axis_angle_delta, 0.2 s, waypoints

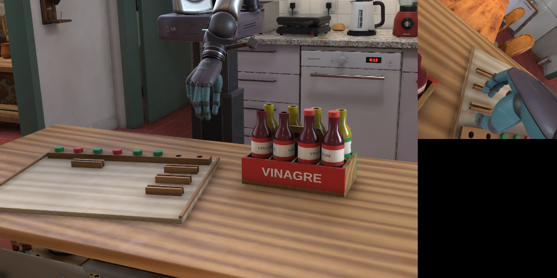R 491 246 170, 0 1 -100, 100 -7 0, 39, tips 15 20 124, 24 73 125, 6 74 125, -10 41 66, -21 39 60. Base. Camera 1805 860 535, -87 -41 -29, -42 91 -3

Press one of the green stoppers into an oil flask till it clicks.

position: -0.8 -10.3 -5.0; rotation: -0.06 0.06 -1.00 7.8; gripper: 3.9; thumb: 0.0 0.0 0.0; index: 0.0 0.0 0.0; middle: 0.0 0.0 0.0; ring: 0.0 0.0 -0.1; little: 0.0 0.0 0.0
